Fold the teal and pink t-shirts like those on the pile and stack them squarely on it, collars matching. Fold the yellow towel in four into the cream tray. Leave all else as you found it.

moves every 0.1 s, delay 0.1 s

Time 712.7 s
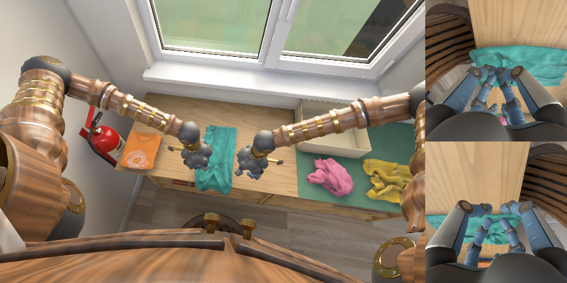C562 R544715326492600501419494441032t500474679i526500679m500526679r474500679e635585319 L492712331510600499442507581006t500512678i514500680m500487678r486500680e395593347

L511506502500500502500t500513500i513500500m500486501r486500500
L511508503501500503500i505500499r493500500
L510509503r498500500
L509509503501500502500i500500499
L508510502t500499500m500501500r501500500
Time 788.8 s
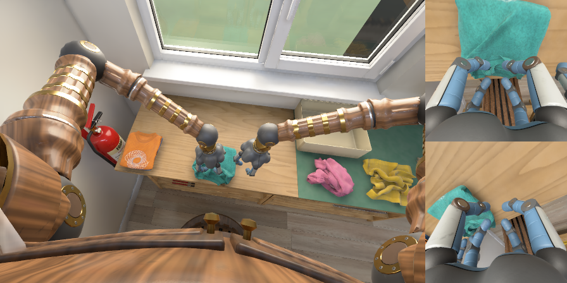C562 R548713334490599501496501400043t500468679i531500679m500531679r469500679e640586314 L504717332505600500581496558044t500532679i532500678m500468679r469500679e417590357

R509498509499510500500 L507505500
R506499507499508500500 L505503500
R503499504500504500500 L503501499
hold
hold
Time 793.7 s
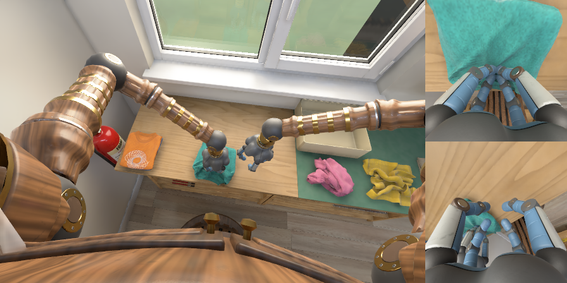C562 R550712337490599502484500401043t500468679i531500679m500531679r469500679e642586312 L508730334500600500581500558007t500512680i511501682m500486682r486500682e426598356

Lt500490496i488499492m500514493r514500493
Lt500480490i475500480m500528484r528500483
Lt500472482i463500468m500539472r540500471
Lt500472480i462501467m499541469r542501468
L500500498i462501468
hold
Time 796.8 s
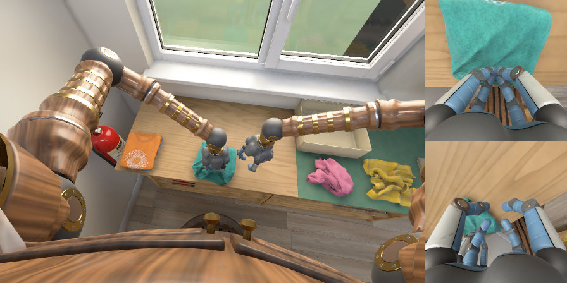C562 R550712337490599502484500401043t500468679i531500679m500531679r469500679e642586312 L508722335500600500581499558002t500510679i508499680m500489680r488498681e425591358

L501478511
L501480512
L501485510
L500489508
hold
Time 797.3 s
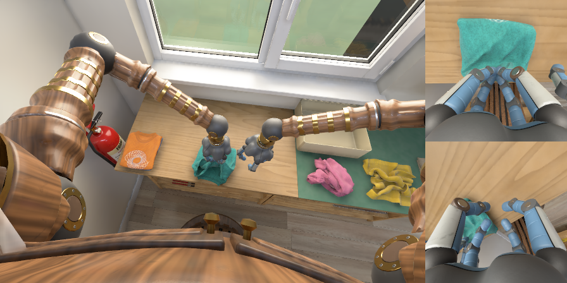C562 R550712337490599502484500401043t500468679i531500679m500531679r469500679e642586312 L508712341500600500581500558002t500510679i508499680m500489680r488498681e423584360

L500498500
hold
hold
hold
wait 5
L500495503
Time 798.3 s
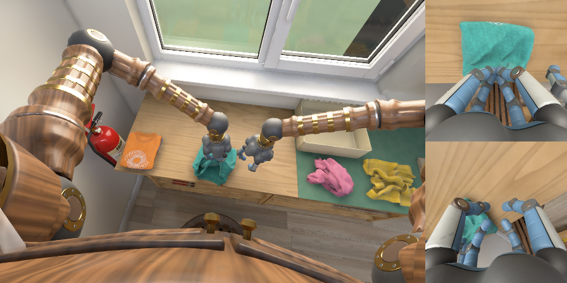C562 R550712337490599502484500401043t500468679i531500679m500531679r469500679e642586312 L509711342500600500581500558002t500510679i508499680m500489680r488498681e423583360

L500489508501500500500
L501485512502500500500
L501483514502500500500
L502481517502500500500
L502481520503500499500
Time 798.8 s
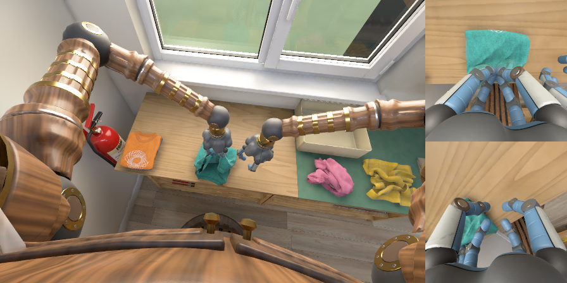C562 R550712337490599502484500401043t500468679i531500679m500531679r469500679e642586312 L509705347500600503581498558002t500510679i508499680m500489680r488498681e423578360

L502484521503500499500
L502486522503500500500
L503489524503500500500
L503492525504500499500
L503494525505500499500
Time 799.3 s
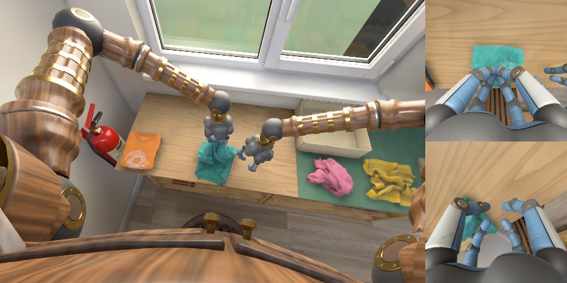C562 R550712337490599502484500401043t500468679i531500679m500531679r469500679e642586312 L511697360501600508581495558002t500510679i508499680m500489680r488498681e422571361

L503495527506500499500e503496501
L504495527506500499500e504496501
L504496527505500499500e504498501
L504497526505500499500e504500501
L503499526506500499500e505502501
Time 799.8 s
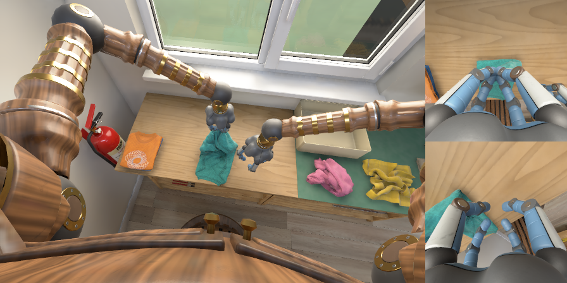C562 R550713337490599502484500401043t500468679i531500679m500531679r469500679e642587312 L513695375503599517581488557002t500510679i508499680m500489680r488498681e423569361

L503502526506500499500e506503501
L503506524506500499500e507506501
L503510524506500498500
L503514524506500498500
L502517522506500499500
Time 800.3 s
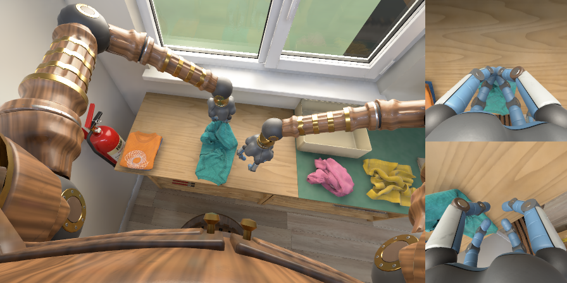C562 R550712337490599502484500401043t500468679i531500679m500531679r469500679e642586312 L515698392505596528581480555002t500510679i508499680m500489680r488498681e426573362

L502518521506500499500
L502519520505500499500
L502519519505500499500
L502519517505500499500
L502520516505500499500
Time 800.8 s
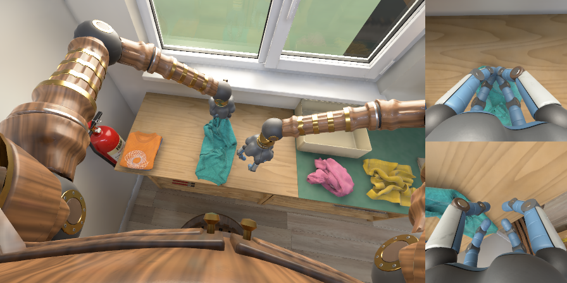C562 R550712337490599502484500401043t500468679i531500679m500531679r469500679e642586311 L517707403506593535581475553002t500510679i508499680m500489680r488498681e430580361

L502522515505500499500
L501522514504500499500
L501522512504500499500
L501520510504500499500
L500516507503500499500
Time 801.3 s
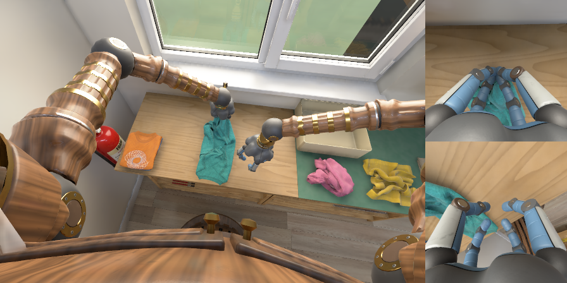C562 R550712337490599502484500401043t500468679i531500679m500531679r469500679e642586311 L519721413507590543580470551002t500510679i508499680m500489680r488498681e436592359

L500512504502500499500
L500506502
hold
hold
hold
hold
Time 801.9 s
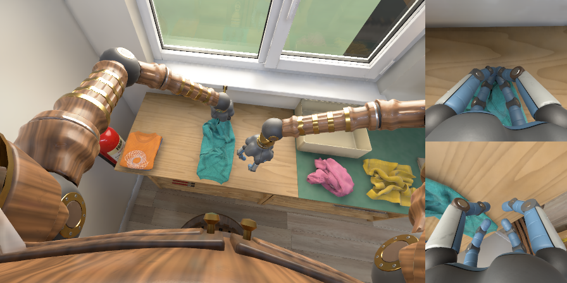C562 R550712337490599502484500401043t500468679i531500679m500531679r469500679e642586311 L519725415508589545580468550002t500510679i508499680m500489680r488498681e437596358

Ri499500500m500499500r501500500 Li463501469
Rt500505500i495500500m500496500r505500500 L499501499t500478484i469501475m500534474r536502473
L499502500t500494493i492501491m500514488r515502487
Rt500501500i498500499m500498499r502500499 L500502501t500514501i512501497m500490498r493502496
Rt500505498i491500496m500490496r509500496 L500501501t500515501i518500500m499485500r486501499
Rt500501500i499500500m500499500r501500500 Lt500516501m499483501r484501500
Rr499500501 L499499500t500507500m499490502r489500502
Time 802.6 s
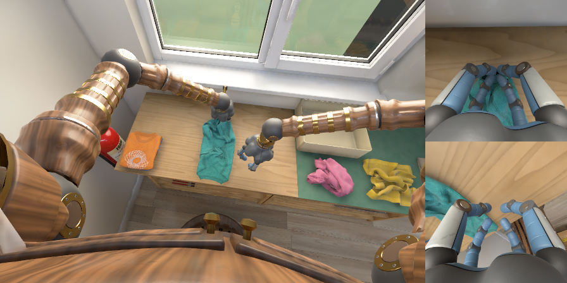C562 R550712337490599502484500401033t500473678i526500678m500526678r475500678e642586311 L519726416508589545580468550019t500521679i516500677m500482677r483500677e437596358

L499499501t500502500m500497501r496500501
Ri502500501 L499499501t500499500r500500501
L500499501
L500499501r501500500
hold
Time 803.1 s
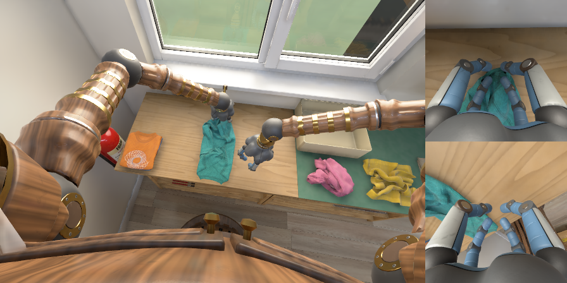C562 R550712337490599502484500401033t500474679i526500679m500526679r474500679e642586311 L519726417508589545580468550035t500527679i526500679m500473679r473500679e438596358

R499499500500501500500 L499498500
R500499503500503500500 L499492500500499500500
R500500507500504500500 L498484499500497499500e500490503
R500500511499506500500 L498478497499496498500
R500499514499508500500 L498476496498495498500
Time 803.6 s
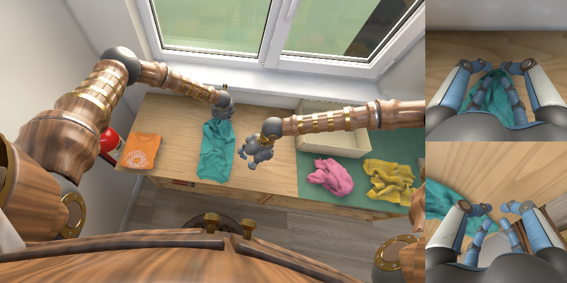C562 R550712339489599502481500402033t500474679i527500679m500526679r474500679e642587311 L519723417507589545579467552034t500527679i526500679m500473679r473500679e437594359

R500499517499509500500 L496479496497492497500
R500499519500510500500 L494484495496490495500
R501499519500510500500 L490488495494487494500
R501499519499509500500 L486490495493485494500
R500499519499509500500 L481492494493484494500
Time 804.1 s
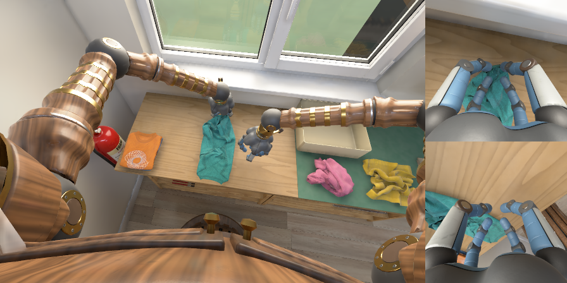C562 R551712350489599502462498407033t500474679i527500679m500526679r474500679e640589312 L516713415507592539563466569034t500527679i526500679m500473679r473500679e428589359

R500499520500510500500 L477493493493484493500
R500499519500510500500 L475494493493484493500
R500499519499509500500 L474495493493484494500
R499499519499509500500 L475496493493484494500
R499500517499509500500 L476497494493484493500
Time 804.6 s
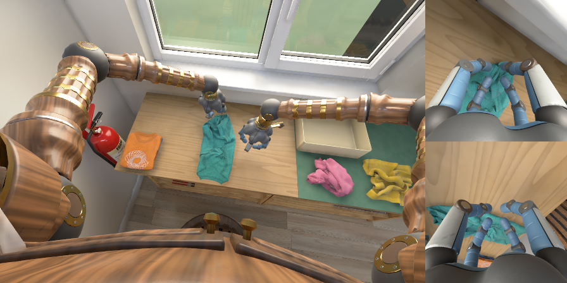C562 R552712360489599501447496415033t500474679i527500679m500526679r474500679e638591314 L504710412508595530538469588034t500527679i526500679m500473679r473500679e415590356

R500500516500509500500e492503506 L478498494494484494500
R500499516500508500500 L481499495494484495500e485504493
R499499516500507500500 L483499496494483496500
R499500515500507500500 L483499496494483498500
R499500515500506500500 L484500496493483498500
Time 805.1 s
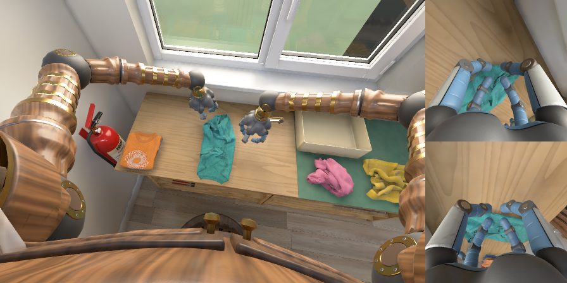C562 R551712370490599501435494425033t500474679i527500679m500526679r474500679e634592316 L493709409510597521505478597034t500527679i526500679m500473679r473500679e404592351

R499499514500505500500 L485501496493482498500
R499500513500506500500 L486502496494483498500
R498500513500506500500 L485502497494483499500
R498500513500506500500 L486502497494483498500
R499501512500506500500 L487503497494483498500e497506496
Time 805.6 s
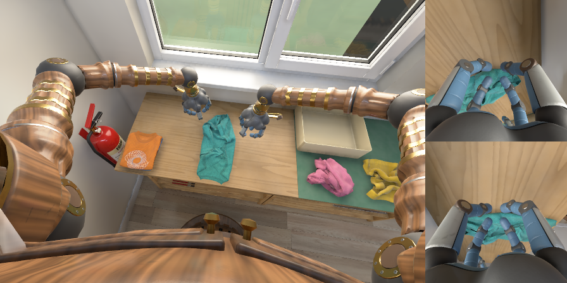C562 R551713378490599502426493433033t500474679i527500679m500526679r474500679e630595319 L484710407508599512471491595034t500527679i526500679m500473679r473500679e399596347

R498501510500505500500 L488504497495484498500
R498500509500505500500e490501507 L490503498495486499500
R499500507500504500500 L492503498496489499500
R499499505500503500500 L494502499497492499500
R499499502 L497501499499495500500
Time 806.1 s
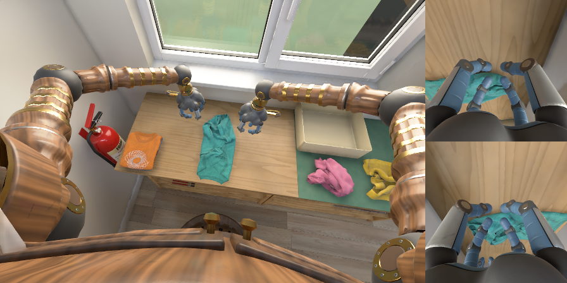C562 R550713385490599502420493441033t500474679i527500679m500526679r474500679e626595321 L478713406510599504444502583034t500527679i526500679m500473679r473500679e395600344

hold
hold
hold
hold
hold
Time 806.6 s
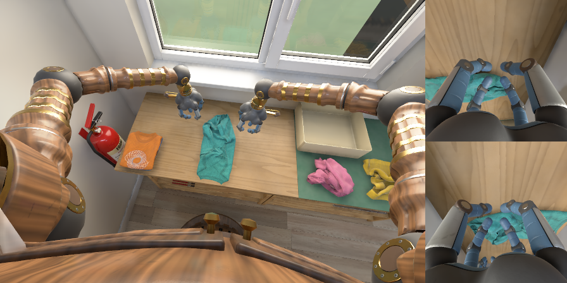C562 R549713385490599502419493442033t500474679i527500679m500526679r474500679e626595321 L478713406509599504442502581034t500527679i526500679m500473679r473500679e395600344

R502499499 L501499499
hold
hold
hold
R494499501 L500499498
R488499503 L500499497500500499500
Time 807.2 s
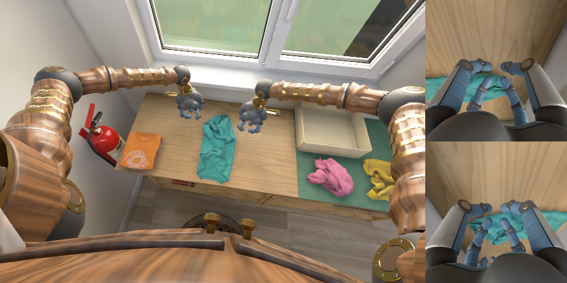C562 R550713385490599502419493442033t500474679i527500679m500526679r474500679e626595321 L478713406509599504442502581034t500527679i526500679m500473679r473500679e396600344

R482500505501500500500 L500499497
R477500507501500499500 L500499497500500499500
R474500509501500499500e473503514 L501500496
R473500510502500499500e472502514 L501500495500500499500
R473501510e472504513 L501500495500500498500
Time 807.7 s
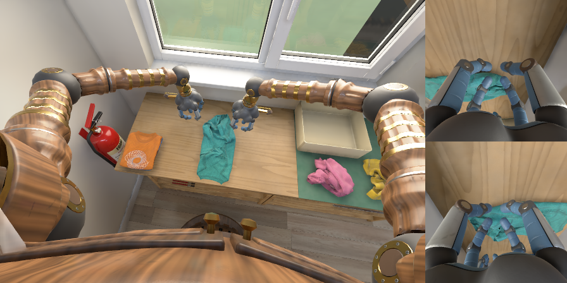C562 R539714389491600503419494441033t500474679i527500679m500526679r474500679e617597326 L478713405511599504442503581034t500527679i526500679m500473679r473500679e395600343

R473502509502500499500e471506512 L501500495
R473504509e469507511 L502501494499500499500
R475506510501500499500 L502501494
R477509509500500498500 L502502494500500499500
R480510507 L503502494
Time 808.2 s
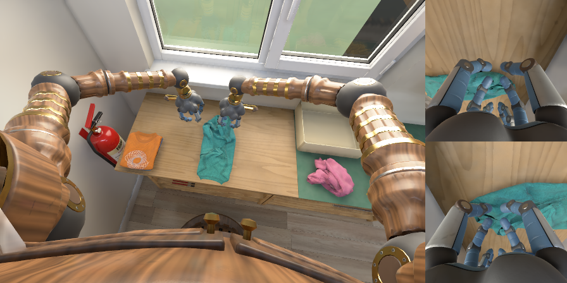C562 R523717396493600504419497441033t500473679i527500679m500526679r474500679e598600333 L479714402513599503442505581034t500527679i526500679m500473679r473500679e393602341

R485510505501500499500 L502502495500500499500
R490507504501500499500 L503501495
R495503501
hold
L501499499
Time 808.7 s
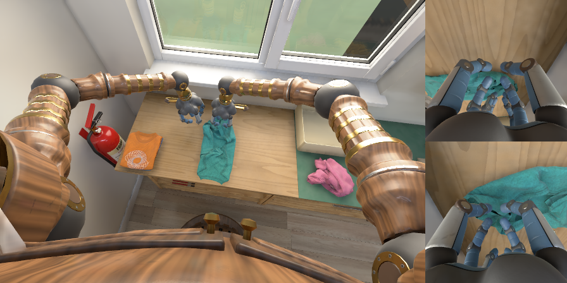C562 R517721399495600504419499441033t500474679i527500679m500526679r474500679e591603334 L480716400515599503442506581034t500527679i526500679m500473679r473500679e393603341

hold
R501498498t500498500i502500500m500502500r497500500 L501499498t500502500i502500500m500498500r498500500
R506495495500502500500 L501498494500499500500
R512491491499503501500e513495499 L501497490500498501500i502500500
R518487487499504502500e522493497 L503497485499496502500
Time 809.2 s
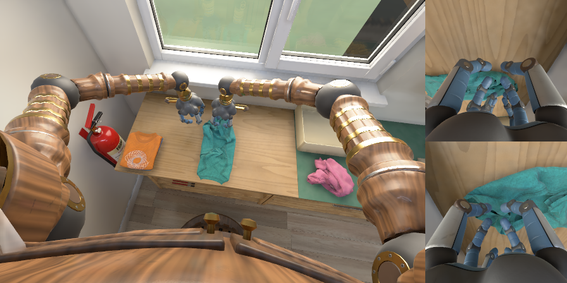C562 R518720398495600504418499442036t500472679i528500679m500528679r472500679e593602334 L480716400515599503441506581037t500528679i528500679m500472679r472500679e393603340

R523485484498505502500e528494493 L505497481499494502500
R526487480498506502500e531497490 L508497476499494502500
R527490477498508503500e533497488 L510498474498493502500
R527493475498510502500 L512498472497490501500
R526495473498512501500 L515499471498488501500e505507500
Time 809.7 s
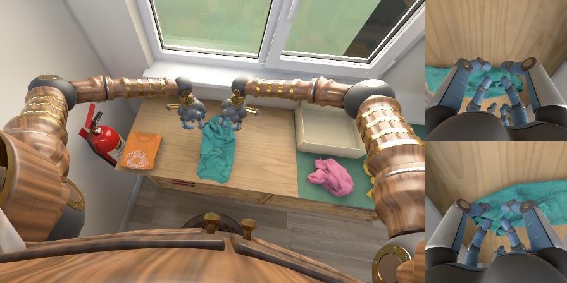C562 R530714389492600503413494452037t500472679i528500679m500528679r471500679e610598329 L483714389511599502433506574038t500529679i529500679m500471679r471500679e391603339

R525497471498513501500 L518500470498487502500e509508502
R525498470498513501500 L521499469497487502500e512511502
R524499468498513501500 L524499468497487501500e514514501
R523499467498513501500 L526499467498487501500
R521499467498513501500 L525499469498487502500
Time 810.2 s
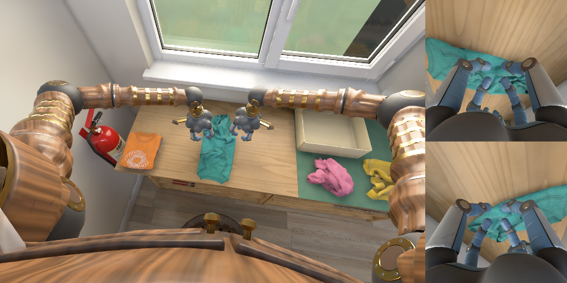C562 R544712372490599502403491477037t500472679i528500679m500528679r471500679e632598316 L494714371508600500415507552038t500529679i529500679m500471679r471500679e396610339

R519499467498513501500 L525500471498487502500
R517500466498513500500e521503479 L525503473499487501500
R515501465498513500500e518503480 L525506474499487501500
R512502467498513500500 L523509476499487502500
R510502470498511500500 L520510480500489502500
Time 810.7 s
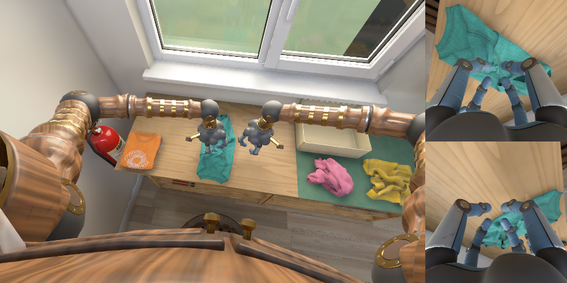C562 R553712355489599502401489501037t500472679i528500679m500528679r471500679e643600305 L506716358506600500405506531038t500529679i529500679m500471679r471500679e403618339

R507502476498509500500 L517508484500491501500
R504501482499507500500 L512506488500493500500
R501500490 L506503494
R500500496 L501501498500499500500
hold
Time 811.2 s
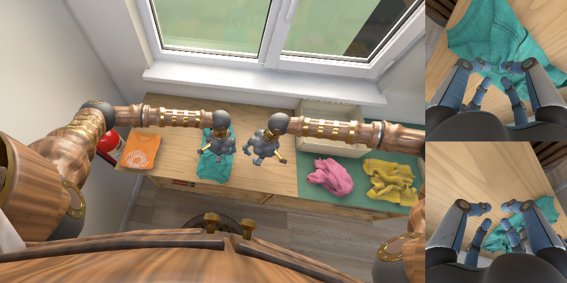C562 R557713344489599502402489516037t500472679i529500679m500528679r471500679e648603297 L514720350504600500401504516038t500529679i529500679m500471679r471500679e411626337

hold
hold
hold
L499499499
L498499499
hold
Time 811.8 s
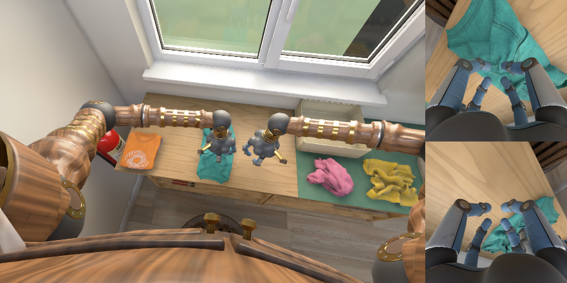C562 R557714344489599502402489516037t500472679i529500679m500528679r471500679e648603297 L514720350504600500401504516038t500529679i529500679m500471679r471500679e411626337

hold
hold
L499502498
L499506497500500501500
L498511496
L498515496500500501500
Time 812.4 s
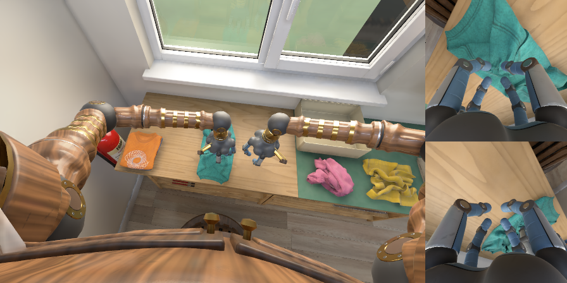C562 R557714344489599502402489516037t500472679i529500679m500528679r471500679e649603297 L514722350503600500401503516038t500529679i529500679m500471679r471500679e411626337

L499516496501500501500
L500515498501500502500e509503501
L500512499e508501502
L500508499
L499504499
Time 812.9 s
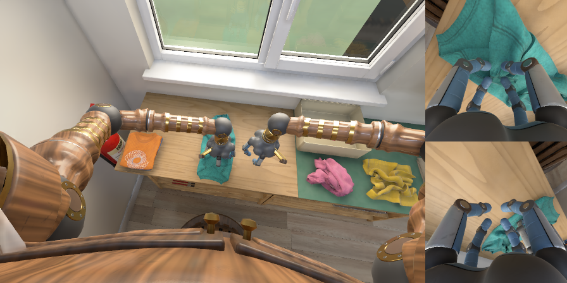C562 R557714344489599502402489516037t500472679i529500679m500528679r471500679e648603297 L514731349500600500401500516038t500529679i529500679m500471679r471500679e415629336

hold
hold
Lt500497500i497500500m500503500r503500500
Lt500495500i495500500m500506500r505500500
Lt500495500i494500500r505500500
Lt500495500i494500500m500506500r506500500
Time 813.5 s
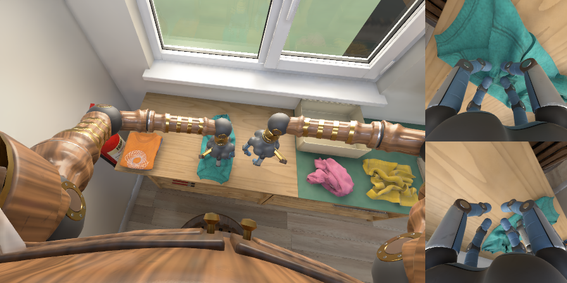C562 R557714344489599502402489516037t500472679i529500679m500528679r471500679e648603297 L514731349500600500401500516031t500525679i526500679m500475679r474500679e415629336

Lt500495500i494500500m500506500r506500500
Lt500494500i494500500m500506500r506500500
Lt500494499i494500499m500507499r506500499
Lt500494499i493500499m500507499r506500499
Lt500495499i494500499m500506499r506500499
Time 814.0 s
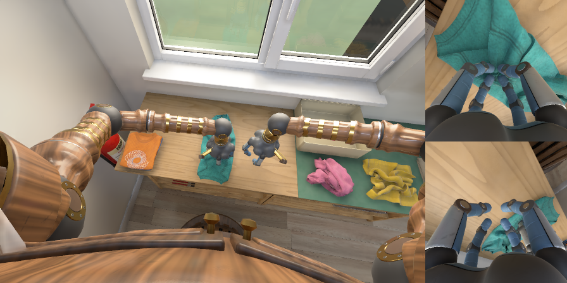C562 R557714344489599502402489516037t500472679i529500679m500528679r471500679e648603297 L514731349500600500401500516014t500517679i517500679m500483679r482500679e415629336

Lt500495501i494500500m500506500r506500500
Lt500495500i494500499m500506499r506500499
Lt500494499i493500499m500507499r507500499
Lt500498499i491500499m500509500
Lt500492496i489501494m500512494r511500494
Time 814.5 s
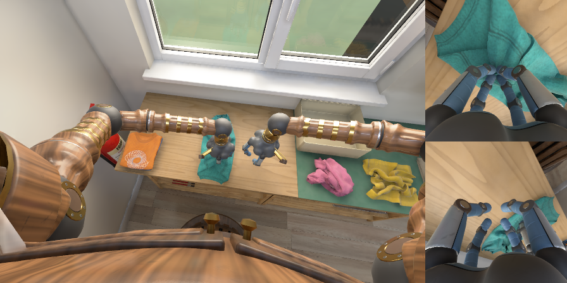C562 R557714344489599502402489516037t500472679i529500679m500528679r471500679e648603297 L514731349500600500401500516008t500514681i514499681m500486682r485500681e415629336

Lt500480489i474501483m500527482r526500484
Lt500471482i462500471m500538470r539499472
Lt500470480i460502468m499540467r541500468
Lr541501469
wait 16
L499495499
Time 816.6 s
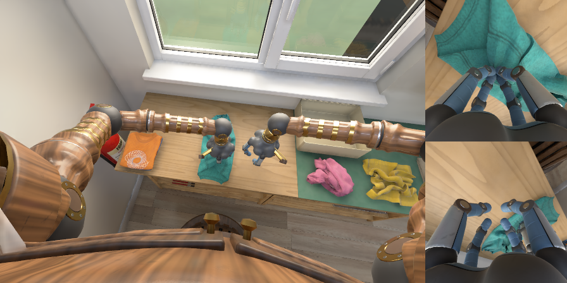C562 R557714344489599502402489516037t500472679i529500679m500528679r471500679e648603297 L514731349500600500401500516003t500511680i511497680m501489681r486499681e415629336

L498490499500500499500
L496485499500500498500
L494480498499500497500
L492479498
L490480499500500498500
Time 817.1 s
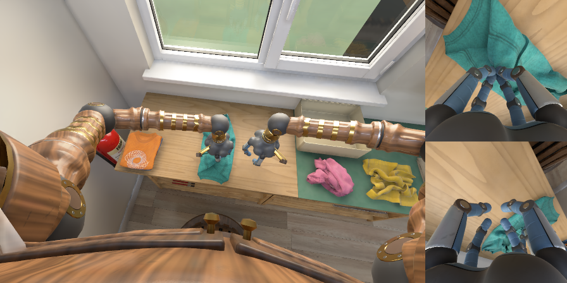C562 R557714344489599502402489516037t500472679i529500679m500528679r471500679e648603297 L512723349504600500401504516003t500511680i511497680m501489681r486499680e410627336

L488481499
L486482498499500499500
L483484498499500499500
L482485499
L484488498500500499500
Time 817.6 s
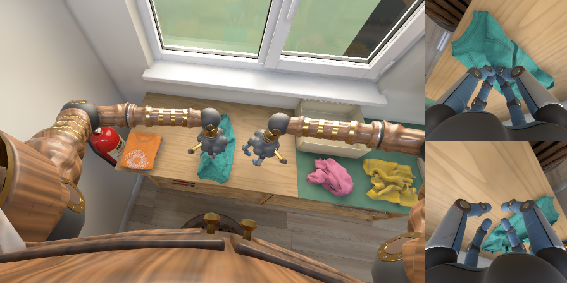C562 R557714344489599502402489516037t500472679i529500679m500528679r471500679e649603297 L504713348506600500401506516003t500511680i511497680m501489681r486499680e398621334

L488493498
L494497499
hold
L500499499
hold
